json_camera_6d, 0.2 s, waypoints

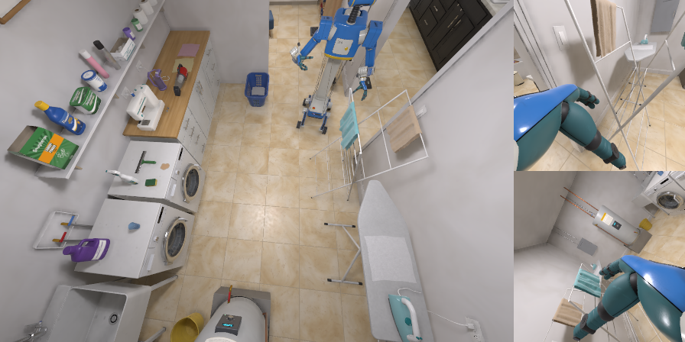R 467 -968 1530, 84 40 -38, -47 88 -11, 96, tips 15 -12 123, 21 106 124, 4 106 125. L 1000 -746 1708, -37 69 63, -69 -65 30, 96, tips 16 12 123, 21 -106 124, 4 -106 126. Base. Camera 2363, -5 -38 -92
{"right": {"position": [0.467, -0.968, 1.530], "rotation": [-0.286, -0.270, -0.919, -0.467, 0.877, -0.113], "gripper": 0.096, "thumb": [0.015, -0.012, 0.123], "index": [0.021, 0.106, 0.124], "middle": [0.004, 0.106, 0.125]}, "left": {"position": [1.000, -0.746, 1.708], "rotation": [-0.617, 0.322, -0.718, -0.695, -0.652, 0.304], "gripper": 0.096, "thumb": [0.016, 0.012, 0.123], "index": [0.021, -0.106, 0.124], "middle": [0.004, -0.106, 0.126]}, "base": [0.000, 0.000, 0.000]}

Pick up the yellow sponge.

{"right": {"position": [0.467, -0.969, 1.531], "rotation": [-0.285, -0.271, -0.920, -0.467, 0.877, -0.114], "gripper": 0.096, "thumb": [0.015, -0.012, 0.123], "index": [0.021, 0.106, 0.124], "middle": [0.004, 0.106, 0.125]}, "left": {"position": [1.000, -0.747, 1.708], "rotation": [-0.616, 0.322, -0.719, -0.695, -0.652, 0.304], "gripper": 0.096, "thumb": [0.016, 0.012, 0.123], "index": [0.021, -0.106, 0.124], "middle": [0.004, -0.106, 0.126]}, "base": [0.016, -0.058, -0.069]}
